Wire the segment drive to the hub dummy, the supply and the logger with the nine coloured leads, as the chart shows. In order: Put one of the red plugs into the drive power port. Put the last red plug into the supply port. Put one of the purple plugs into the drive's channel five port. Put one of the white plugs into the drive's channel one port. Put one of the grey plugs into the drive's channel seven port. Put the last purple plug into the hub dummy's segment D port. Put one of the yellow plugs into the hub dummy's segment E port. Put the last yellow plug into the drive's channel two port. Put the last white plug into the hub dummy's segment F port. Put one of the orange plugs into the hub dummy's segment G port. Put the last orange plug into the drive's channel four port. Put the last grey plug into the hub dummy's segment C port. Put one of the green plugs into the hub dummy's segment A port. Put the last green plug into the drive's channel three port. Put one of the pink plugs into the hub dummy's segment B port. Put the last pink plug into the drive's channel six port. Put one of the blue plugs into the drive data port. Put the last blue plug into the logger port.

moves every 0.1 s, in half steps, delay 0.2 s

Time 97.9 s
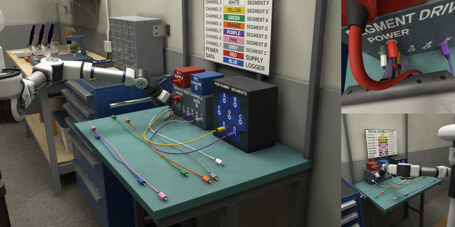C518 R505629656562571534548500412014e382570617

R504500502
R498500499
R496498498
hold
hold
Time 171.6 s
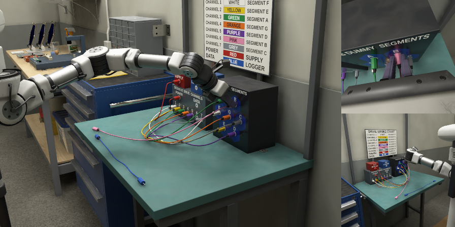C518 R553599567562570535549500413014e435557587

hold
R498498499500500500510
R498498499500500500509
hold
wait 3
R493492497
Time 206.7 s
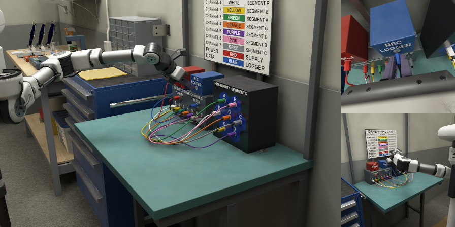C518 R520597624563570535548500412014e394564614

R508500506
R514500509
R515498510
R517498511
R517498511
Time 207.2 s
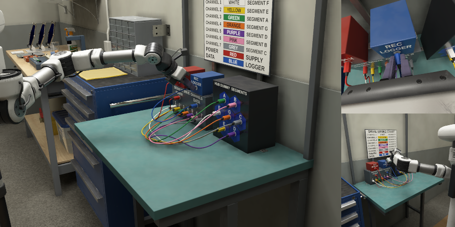C518 R521597624562570534548500412014e395564614

hold
hold
R519498511
R521498512
hold
hold
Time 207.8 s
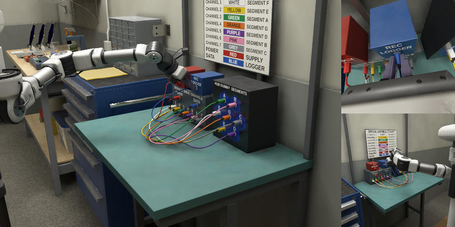C518 R522597625562571534548500412014e396564613

hold
hold
R507498503
R500498500
R498498499
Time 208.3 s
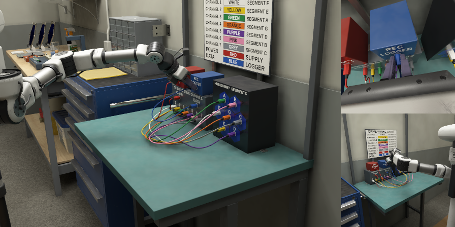C518 R522597625562570534548500412014e397564613

hold
hold
hold
R498498499500500500510
R498498499500500500509
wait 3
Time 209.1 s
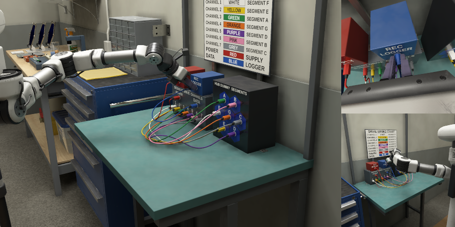C518 R522597625563569535548500412014e396564614

hold
R496498498
R484486492499500502500
R467472482499502502500
R444466469498502504500
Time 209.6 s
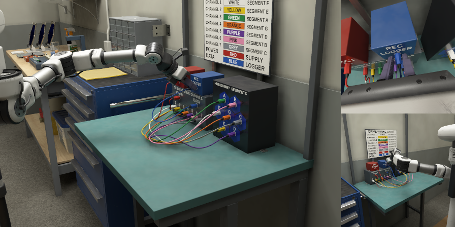C518 R521596624563569535548500412023e394563614

R428466456
R420476450e429468505
R418486445501500498500e427476505
R418492440503500495500
R421494438503500493540
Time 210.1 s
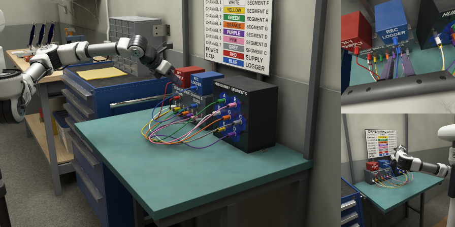C518 R502588613563570534547500412023e378556615

R424496437504500491540
R426496437505500489540
R431496440505500489540
R438496448504500491540
R453498459503500493535
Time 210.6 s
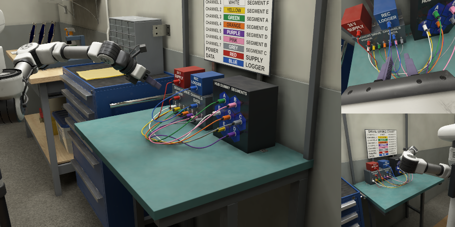C518 R482586596569562537548500412045e362556615

R469500472503500495500
R485500486
hold
hold
hold
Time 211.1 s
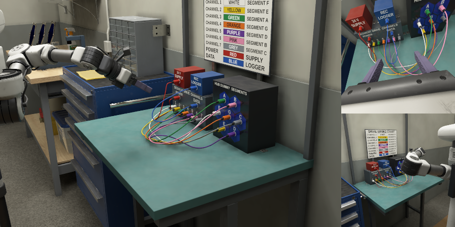C518 R475586590572558539548500412080e356556615

hold
hold
hold
hold
hold
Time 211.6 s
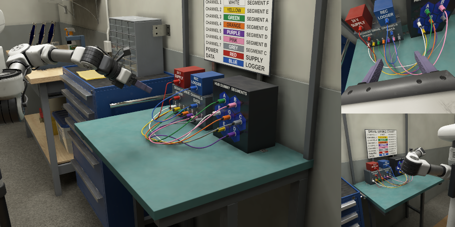C518 R475586590572558539548500412080e356556615

hold
hold
hold
hold
hold
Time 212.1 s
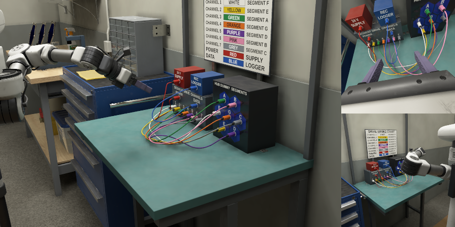C518 R475586590572558539548500412080e356556615

done
